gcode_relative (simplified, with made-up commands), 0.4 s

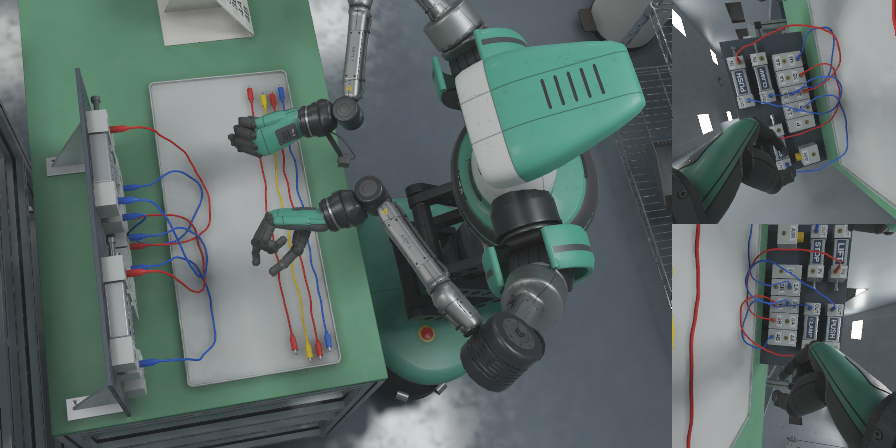R 563 -162 119, 58 -57 -58, 77 61 18, 8, tips 15 30 124, 15 63 126, 7 44 74, -10 40 66, -21 39 59. L 566 130 194, 55 65 -52, -77 64 -3, 8, tips 15 -30 124, 15 -63 125, 7 -43 75, -10 -40 66, -21 -39 59. Base. Camera 720 570 1592, -19 -33 -93, -97 20 13

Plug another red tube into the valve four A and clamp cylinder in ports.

T1 G91 G1 X-25.2 Y-67.5 Z-15.2 A-2.9 B2.7 C-15.0 S8.7
T2 G91 G1 X-23.5 Y51.8 Z-59.1 A-0.4 B-0.4 C15.3 S8.6
